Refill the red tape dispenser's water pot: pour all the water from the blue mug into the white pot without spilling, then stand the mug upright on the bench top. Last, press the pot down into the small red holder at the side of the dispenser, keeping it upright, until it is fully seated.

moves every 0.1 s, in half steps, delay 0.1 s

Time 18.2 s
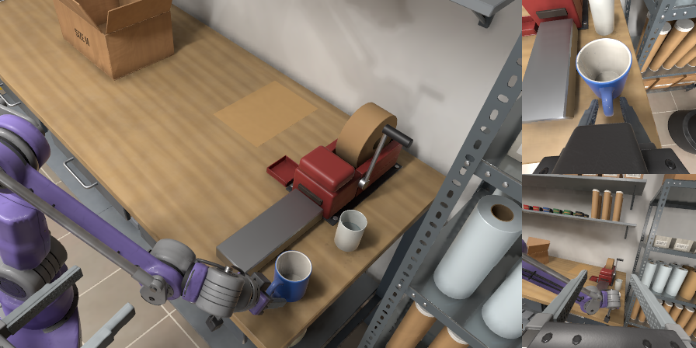C547 R460631321556507583583495444080e354653337 L522732376545579542568500426040e409633378

L492482491
L483462486
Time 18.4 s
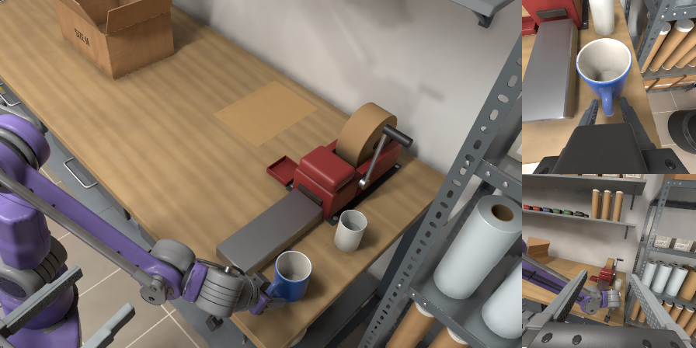C547 R460631321556507583583495444080e354653337 L522732376546579542568500426040e409633378

L483438486497504503500
L490422493494508506500
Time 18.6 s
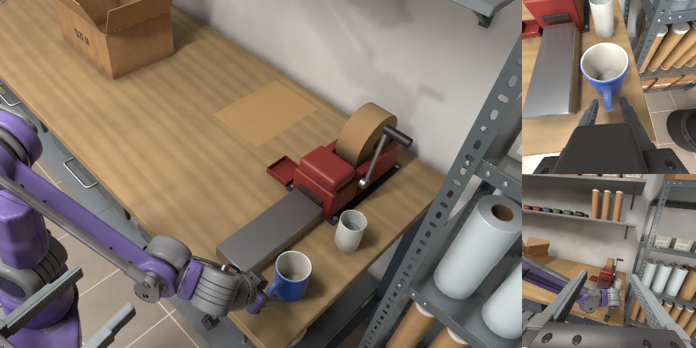C547 R460631321556507583583495444080e354653337 L519727374545579541567500426040e406632379

L507418513494510508500
L528424534494510508509
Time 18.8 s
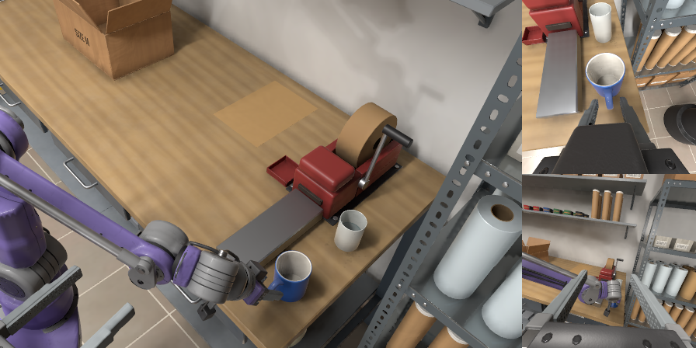C547 R460630321556507583583495444080e354653337 L519718373545581538565500424040e400631381

L545438551494510508500
L555454561496508507523
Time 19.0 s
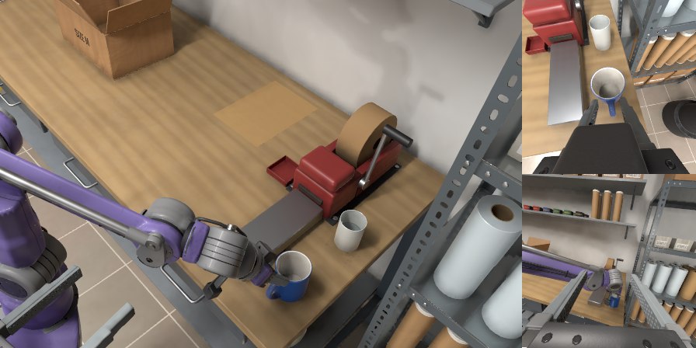C547 R460631321556507583583495444080e354653337 L522710378543584534562501421041e398631381

L562468565496508504500
L566476569496508504514
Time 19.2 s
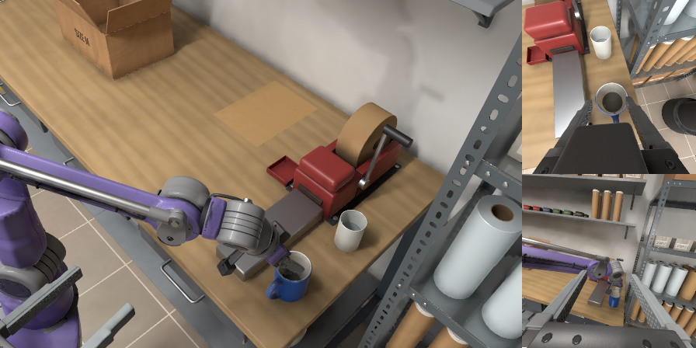C547 R460631321556507583583495444080e354653337 L529705385542585532559501419063e401631380

L566486569496506504500
L568492568497506506504
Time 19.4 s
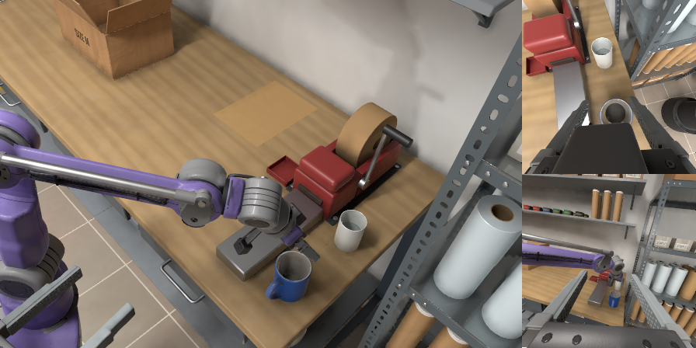C547 R460631321556507582583495444080e354653337 L536703392541587529557500418076e406632380

L571500568499506504500
L571506565497506503500
